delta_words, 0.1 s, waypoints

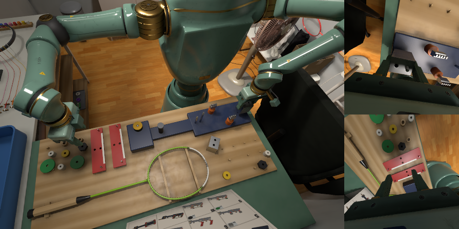R -299 541 220, 0 100 1, -10 0 100, 53. L 358 640 415, -1 100 -1, -96 -1 -28, 52. Base. Camera 733, 3 87 49, 100 -3 0

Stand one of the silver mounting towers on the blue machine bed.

R right 0 tipaway 0 L down 1 near 1 tipaway 0 close 10 B500500500
